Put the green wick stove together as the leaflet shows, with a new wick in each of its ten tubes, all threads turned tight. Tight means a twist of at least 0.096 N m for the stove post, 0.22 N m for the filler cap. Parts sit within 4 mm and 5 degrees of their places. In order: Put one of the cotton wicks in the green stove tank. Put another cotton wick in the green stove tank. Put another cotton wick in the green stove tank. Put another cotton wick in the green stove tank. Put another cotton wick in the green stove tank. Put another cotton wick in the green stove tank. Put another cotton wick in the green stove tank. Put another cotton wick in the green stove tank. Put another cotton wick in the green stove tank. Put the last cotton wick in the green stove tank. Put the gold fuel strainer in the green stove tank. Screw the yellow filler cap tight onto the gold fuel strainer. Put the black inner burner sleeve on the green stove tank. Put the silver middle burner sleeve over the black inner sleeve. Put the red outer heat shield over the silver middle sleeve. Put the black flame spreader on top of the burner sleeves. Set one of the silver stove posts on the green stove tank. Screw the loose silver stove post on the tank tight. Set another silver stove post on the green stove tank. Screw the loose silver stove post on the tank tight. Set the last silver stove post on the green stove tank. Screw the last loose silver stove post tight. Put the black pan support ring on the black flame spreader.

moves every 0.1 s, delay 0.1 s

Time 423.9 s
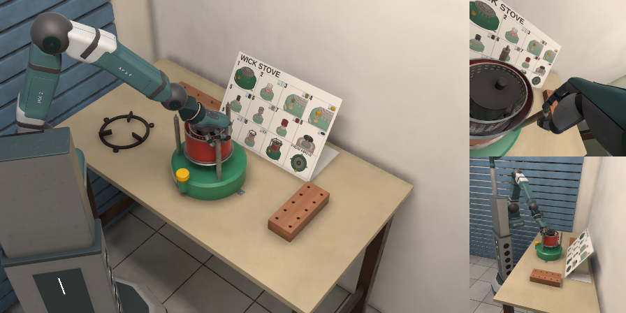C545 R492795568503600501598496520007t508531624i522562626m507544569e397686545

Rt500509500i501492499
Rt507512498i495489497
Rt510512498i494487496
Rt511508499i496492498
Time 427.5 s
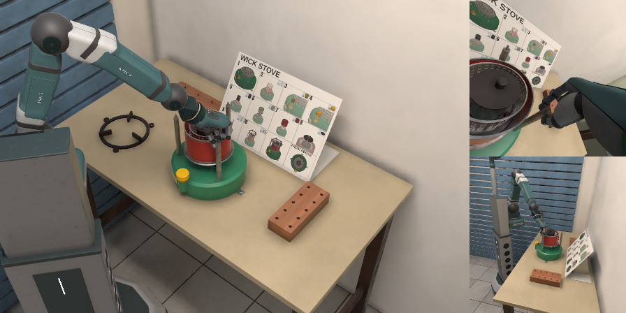C545 R492795568503600501598496520000t505537624i526556625m507544569e398686545

Rt504494500i496506500
Rt509494500i491506500
Rt510495500i490504500
Rt499501500i500499500
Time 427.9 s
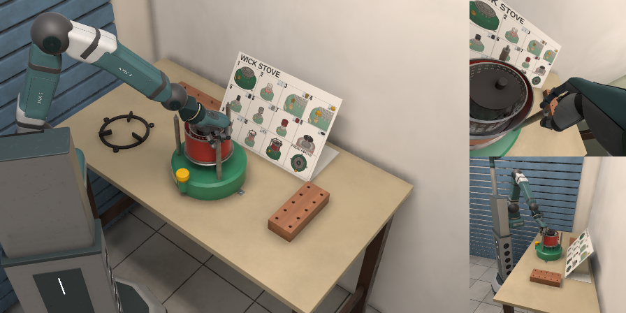C545 R492795568503600501598496520007t510531624i520563625m507544569e398686545

Rt502500500i497500500m500499504
Rt503500500i497501500m499499505
Rt505506500i496499500
Ri499496500
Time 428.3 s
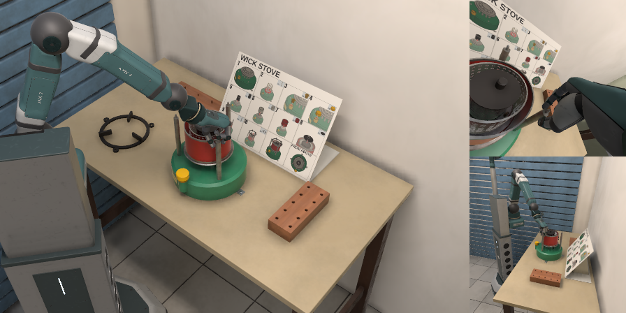C545 R492795568503600501598496520007t513531625i516564625m506543573e398686545

Ri500495500
Rt500500499i500495500
Rt501507498i500495498
Rt502513496i502490496m500500497
